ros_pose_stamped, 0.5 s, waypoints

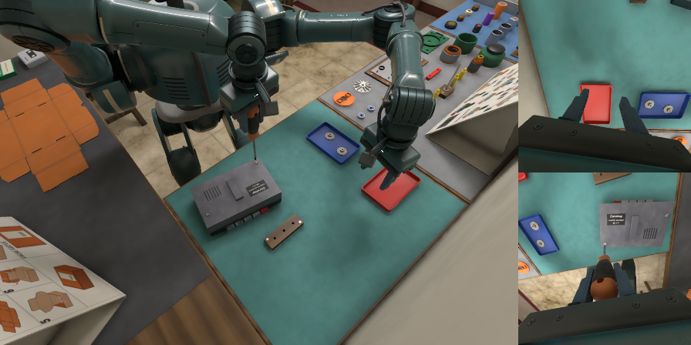R 326 60 216, -13 1 -99, 28 -96 -5, 32. L 508 286 111, 0 0 -100, -100 -8 0, 55. Base. Camera 756 -77 676, -53 18 -83, 39 92 -5
right_pose: {position: {x: 0.3262, y: 0.0598, z: 0.2160}, orientation: {x: -0.988, y: -0.142, z: 0.061, w: 0.016}}
right_gripper: {position: 0.0324}
left_pose: {position: {x: 0.5083, y: 0.2864, z: 0.1114}, orientation: {x: -0.736, y: 0.677, z: 0.000, w: 0.002}}
left_gripper: {position: 0.0555}
base: {forward: 0.0000, left: 0.0000, turn_left: 0.000}

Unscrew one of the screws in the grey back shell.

right_pose: {position: {x: 0.3257, y: 0.0628, z: 0.2157}, orientation: {x: -0.961, y: 0.268, z: 0.063, w: 0.010}}
right_gripper: {position: 0.0004}
left_pose: {position: {x: 0.5082, y: 0.2855, z: 0.1119}, orientation: {x: -0.736, y: 0.677, z: -0.001, w: 0.000}}
base: {forward: -0.0005, left: 0.0000, turn_left: 0.000}
